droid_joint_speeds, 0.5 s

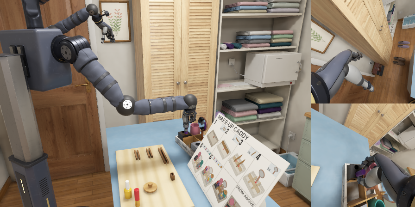R joints 10 38 34 59 -120 76 110, 443 -602 112, 3 1 -100, 93 37 3, 32, tips 15 23 124, 23 71 126, 6 70 125, -10 41 64, -21 39 59. L joints 103 20 -71 87 67 -98 61, 591 41 577, 0 0 -100, -100 0 0, 96, tips 15 12 123, 21 -106 124, 4 -106 125, -13 -107 122, -28 -104 102. Torso joints 916. Base. Camera -603 -1008 632, 82 47 -32, 49 -87 -3

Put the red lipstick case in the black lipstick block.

[-0.53, -0.12, 0.42, 0.71, 0.02, 0.17, 0.22, 0.63, 0.000, -0.002, 0.000, 0.000, 0.000, 0.000, 0.000, 0.004, 0.000, 0.000, 0.000, 0.003, 0.000, 0.000, 0.002, 0.00, 0.00, 0.00, 0.01, 0.00, 0.00, 0.00, 0.00, 0.000, 0.000, 0.000, 0.000, 0.000, 0.000, 0.000, 0.000, 0.000, 0.000, 0.000, 0.000, 0.000, 0.000, 0.000, 0.000, 0.000, 0.000, 0.000]
